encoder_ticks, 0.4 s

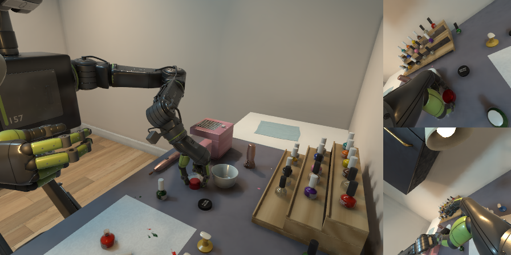R joints 70 73 -73 126 -66 2 -120, 450 -106 257, 0 100 -1, 100 0 0, 54, tips 15 12 124, 24 81 125, 6 81 125, -10 40 66, -21 39 59. L joints 85 44 -95 109 46 -79 88, 527 185 15, 1 -1 -100, -96 -29 -1, 17, tips 15 -24 124, 15 -67 125, 6 -45 62, -10 -43 56, -22 -42 51. Torso joints 263. Camera 803 -304 417, -48 79 -38, 85 52 2
2842,2879,1220,3477,1301,2074,678,54,15,12,124,24,81,125,6,81,125,-10,40,66,-21,39,59,3012,2552,967,3288,2568,1147,3053,17,15,-24,124,15,-67,125,6,-45,62,-10,-43,56,-22,-42,51,263

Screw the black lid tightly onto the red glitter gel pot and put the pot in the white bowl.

2888,2842,1067,3543,1472,1786,493,54,15,12,124,24,82,125,6,82,125,-10,40,66,-21,39,59,3083,2553,1017,3300,2654,1069,3028,2,16,-36,121,17,-56,122,6,-45,62,-10,-43,56,-22,-42,51,265
